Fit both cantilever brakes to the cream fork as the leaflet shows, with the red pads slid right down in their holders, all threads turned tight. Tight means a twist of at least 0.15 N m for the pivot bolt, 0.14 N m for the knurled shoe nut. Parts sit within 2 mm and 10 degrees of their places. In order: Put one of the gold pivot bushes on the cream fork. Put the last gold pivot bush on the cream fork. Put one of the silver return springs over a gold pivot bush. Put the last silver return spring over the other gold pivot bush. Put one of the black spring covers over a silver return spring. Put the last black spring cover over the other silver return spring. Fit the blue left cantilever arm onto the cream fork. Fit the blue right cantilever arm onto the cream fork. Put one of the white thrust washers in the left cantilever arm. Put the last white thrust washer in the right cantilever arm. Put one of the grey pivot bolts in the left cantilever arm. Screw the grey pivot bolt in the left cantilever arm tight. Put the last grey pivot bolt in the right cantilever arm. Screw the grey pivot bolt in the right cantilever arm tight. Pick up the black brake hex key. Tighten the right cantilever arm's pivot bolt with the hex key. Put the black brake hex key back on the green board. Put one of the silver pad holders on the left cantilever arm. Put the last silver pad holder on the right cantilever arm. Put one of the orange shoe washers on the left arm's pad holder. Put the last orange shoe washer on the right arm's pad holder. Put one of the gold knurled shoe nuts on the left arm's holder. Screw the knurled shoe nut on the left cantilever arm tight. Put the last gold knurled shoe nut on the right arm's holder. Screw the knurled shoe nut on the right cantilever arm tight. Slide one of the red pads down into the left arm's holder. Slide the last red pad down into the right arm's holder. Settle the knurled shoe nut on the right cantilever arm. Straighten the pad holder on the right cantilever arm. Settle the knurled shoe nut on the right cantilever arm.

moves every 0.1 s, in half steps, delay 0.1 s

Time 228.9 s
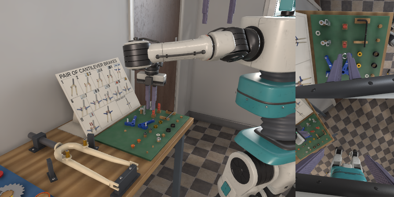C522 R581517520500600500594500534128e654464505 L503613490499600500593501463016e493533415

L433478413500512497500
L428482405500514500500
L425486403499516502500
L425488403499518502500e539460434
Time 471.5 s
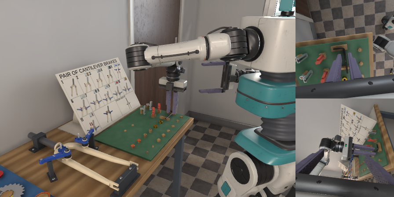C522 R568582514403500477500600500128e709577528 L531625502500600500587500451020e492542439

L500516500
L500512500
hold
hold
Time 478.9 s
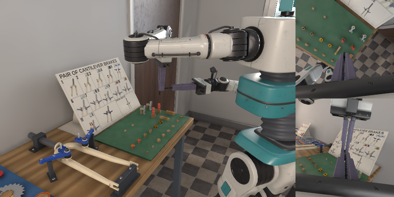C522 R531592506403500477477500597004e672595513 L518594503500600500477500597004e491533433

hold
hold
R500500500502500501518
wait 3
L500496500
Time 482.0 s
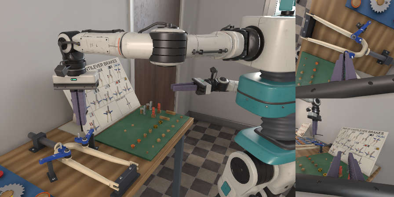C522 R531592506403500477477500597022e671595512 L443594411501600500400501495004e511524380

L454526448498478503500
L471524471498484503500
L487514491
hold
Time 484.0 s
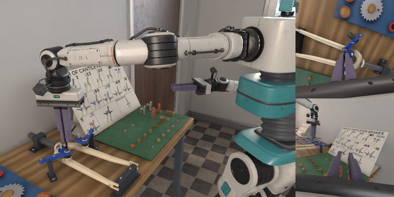C522 R531592506403500477477500597022e672595512 L434603403500600500400500506004e507526385

L501504498500530500500
L503504500500536500500
L504504498500536500500
L506504499500538500500
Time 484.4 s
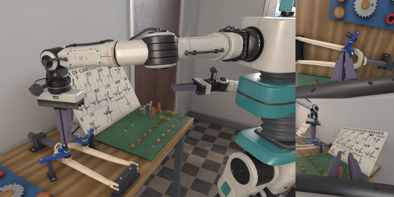C522 R531592506403500477477500597022e672595512 L435604403499600500404499528004e507526384

L506504499501538498500
L504506501500536497500
L504504501500536497500
L503502500500538497500
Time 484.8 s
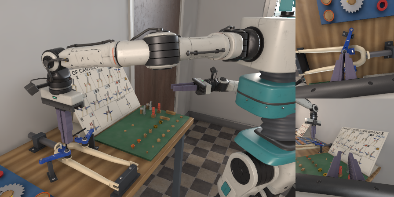C522 R531592506403500477477500597022e672595512 L435604403499600500414499551004e508526383

L503502500501538498500
L501504498500538500500
L502504497500538500500
L504504495500540500500
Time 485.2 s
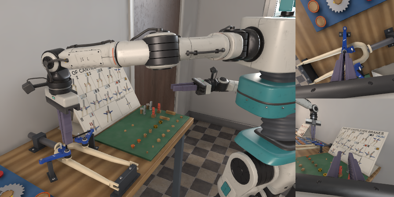C522 R531592506403500477477500597022e672595512 L435604402500600500431500573004e508526384

L505506496500538500500
L505506496501530498500
L504504498500520497500
L504504498500516497500
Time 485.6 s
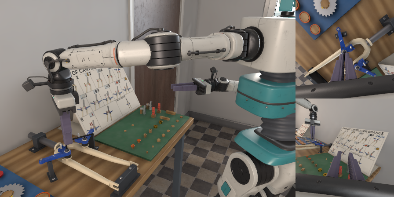C522 R531592506403500477477500597022e672595512 L436605402499600501453499588005e508526383

L504506498500516497500
L500500500500494500500
hold
hold
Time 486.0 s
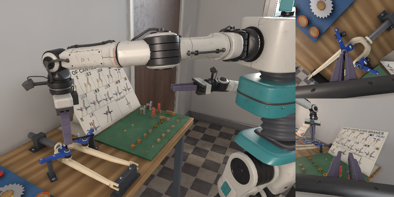C522 R531592506403500477477500597022e672595512 L436605402499600500456500590005e508526383

hold
hold
L500500500500506500500
L501502498500518500500
L501504498500528500500
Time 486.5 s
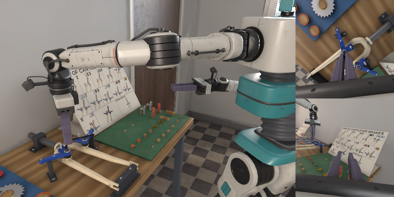C522 R531592506403500477477500597022e672595513 L436605402499600500456500590004e508526383

L502506497500534500500
L502508497500534500500
L502506497498534499500
L501506496500530497500
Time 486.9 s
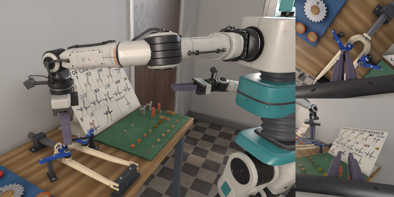C522 R531592506403500477477500597022e672595512 L436605402499600500475499597005e508526383

L502506497
hold
hold
L502506497500500500500
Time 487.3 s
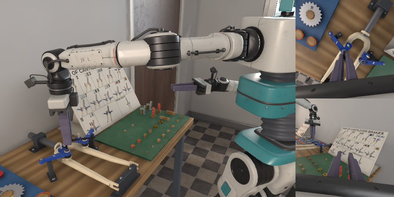C522 R531592506403500477477500597022e672595512 L436605402500600500486500599007e508526383

L502506497498488499500
L501506498498478499500
L501506498500474500500
L500504500500478500500
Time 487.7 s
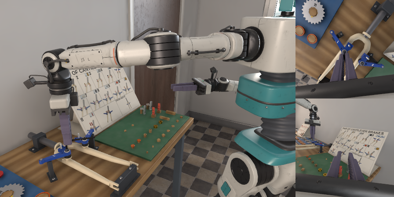C522 R531592506403500477477500597022e672595512 L436605402500600500475500597005e508526383

L501498498
L501494498
L501490498
L501490498
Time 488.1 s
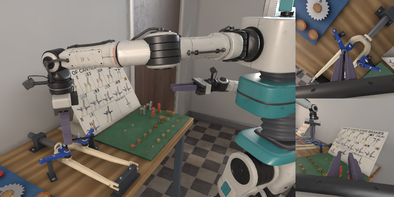C522 R531592506403500477477500597022e672595513 L436604402500600500466500594004e508526383

L500494500
hold
hold
L502494507500486500500
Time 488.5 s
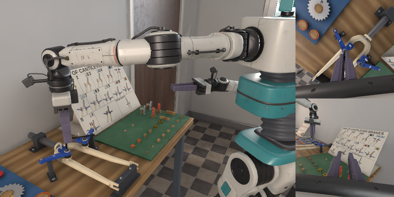C522 R531592506403500477477500597022e672595513 L436603401500600500466500594004e508526383

L504490515500470500500
L507490520500450500500
L510494530501432498500
L512496534501422498500
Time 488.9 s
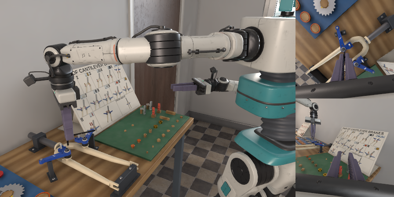C522 R531592506403500477477500597022e672595512 L437601404500600500446500584004e509525382

L513498539500416500500
L513498537500418500500e500504500
L511500533502424501500
L508504526502440501500
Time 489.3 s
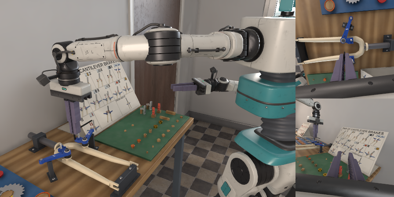C522 R531592506403500477477500597022e672595513 L440600413500600500405500531004e508524383

L507504518501460498500
L504504511501480498500
L500502503500492500500
hold
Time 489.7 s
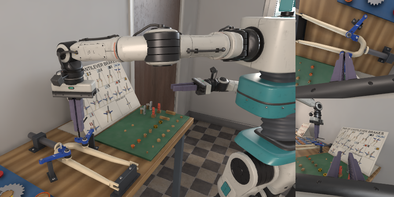C522 R531592506403500477477500597022e672595513 L441601417500600500400500506004e508524383

hold
L503502502500508500500
L508504506500516500500
L508504509500520500500
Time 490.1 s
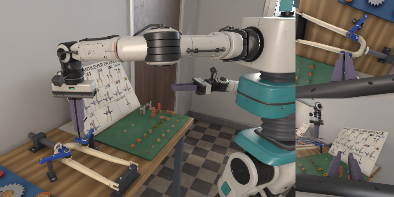C522 R531592506403500477477500597022e672595513 L442602417500600500400500509004e508524383

L508504509500520500500
L508506509500518500500
L508506509500518500500
L507504508500518500500
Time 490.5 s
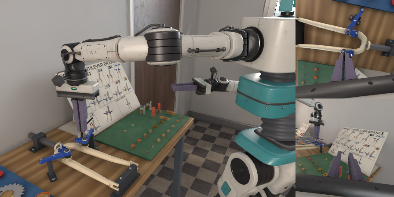C522 R531592506403500477477500597022e672595513 L444603419500600500403500523004e509524382

L507504508500518500500
hold
hold
L501500498500500500500
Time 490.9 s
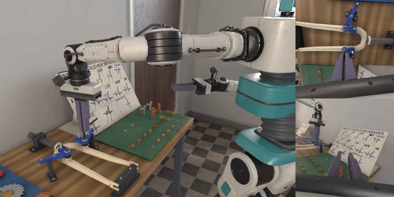C522 R531592506403500477477500597022e672595513 L445603420500600500406500533004e509524382

hold
L500500500500504500500
L500502500500516500500
L501506498500530500500
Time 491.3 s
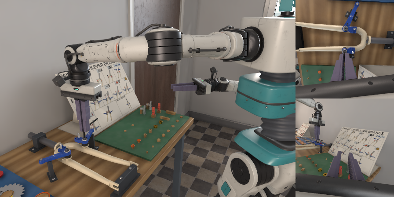C522 R531592506403500477477500597022e672595513 L445603420500600500406500534004e509524382

L503506500500536500500
L502506497500538500500
L502506497500538500500
L504506498498538499500
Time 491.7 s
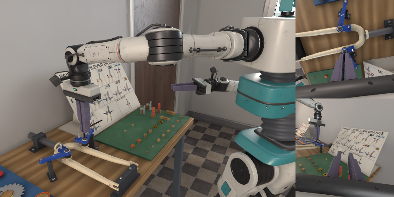C522 R531592506403500477477500597022e672595512 L445604420500600500420499560004e509524382

L503500500498536499500
L501502498500536500500
L501504498500538500500
L500504497500540500500
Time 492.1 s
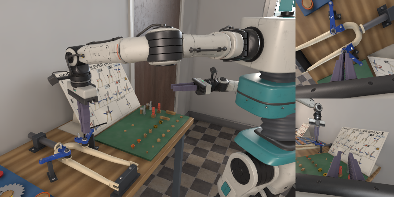C522 R531592506403500477477500597022e671595512 L446605420500600500437500578004e509524381

L500506497498540499500
L501506496498536499500
L501506496500528500500
L501504496500520500500
